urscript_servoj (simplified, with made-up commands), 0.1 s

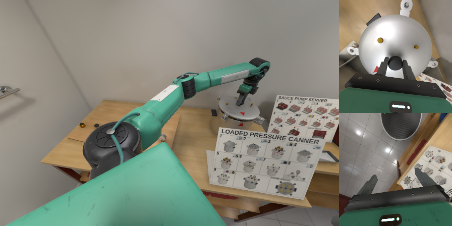R joints 106 44 -82 130 -68 97 -92, 398 -149 1146, 0 0 -100, 0 100 0, 110. L joints 85 31 -70 58 -103 101 119, 767 310 1047, 1 0 -100, 100 7 1, 40. Torso joints 654. Base. Head 57 41. Camera 103 72 1452, 40 63 -66, 84 -54 0
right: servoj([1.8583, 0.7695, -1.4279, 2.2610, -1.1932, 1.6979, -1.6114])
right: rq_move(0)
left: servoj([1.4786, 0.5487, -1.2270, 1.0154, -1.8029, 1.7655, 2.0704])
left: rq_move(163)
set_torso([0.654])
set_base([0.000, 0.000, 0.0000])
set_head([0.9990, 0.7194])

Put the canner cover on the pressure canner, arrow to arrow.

right: servoj([1.8584, 0.7708, -1.4275, 2.2635, -1.1931, 1.6973, -1.6101])
left: servoj([1.4681, 0.5508, -1.2285, 1.0223, -1.8058, 1.7561, 2.0747])
left: rq_move(186)
set_base([0.000, 0.000, 0.0001])
set_head([0.9974, 0.7196])
